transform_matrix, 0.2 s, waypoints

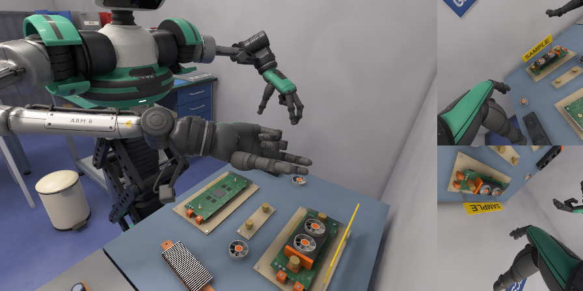R 649 -102 275, 99 14 7, -9 89 -45, 96, tips 15 -12 123, 23 106 124, 6 106 125, -10 40 66, -21 39 60. L 454 216 221, 0 0 -100, -100 -1 0, 96, tips 15 12 123, 23 -106 124, 6 -106 125, -10 -40 66, -21 -39 60. Base. Camera 753 -405 471, -57 67 -47, 76 66 1
right matrix: 0.130 -0.092 0.987 0.649 -0.440 0.887 0.141 -0.102 -0.888 -0.453 0.074 0.275; gripper: 0.096; thumb: 0.015 -0.012 0.123; index: 0.023 0.106 0.124; middle: 0.006 0.106 0.125; ring: -0.010 0.040 0.066; little: -0.021 0.039 0.060
left matrix: 0.009 -1.000 -0.003 0.454 -1.000 -0.009 0.001 0.216 -0.001 0.003 -1.000 0.221; gripper: 0.096; thumb: 0.015 0.012 0.123; index: 0.023 -0.106 0.124; middle: 0.006 -0.106 0.125; ring: -0.010 -0.040 0.066; little: -0.021 -0.039 0.060
base: 0.000 0.000 0.000

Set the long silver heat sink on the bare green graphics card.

right matrix: -0.286 -0.053 0.957 0.647 -0.369 0.928 -0.059 -0.144 -0.884 -0.370 -0.285 0.212; little: -0.021 0.040 0.060
left matrix: 0.008 -1.000 -0.002 0.453 -1.000 -0.008 0.001 0.216 -0.001 0.002 -1.000 0.221
